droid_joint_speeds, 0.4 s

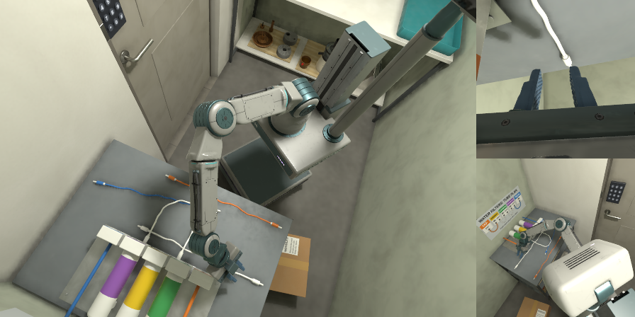R joints 5 65 55 82 -14 44 -77, 553 396 76, -21 59 -78, -94 -35 -1, 34. Torso joints 524. Base. Camera 598 305 1004, -27 -26 -93, -85 52 10

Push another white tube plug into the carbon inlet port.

[-0.19, 0.30, 0.12, -0.38, -0.05, 0.44, -0.41, 0.67, 0.000, 0.000, 0.000, 0.000]
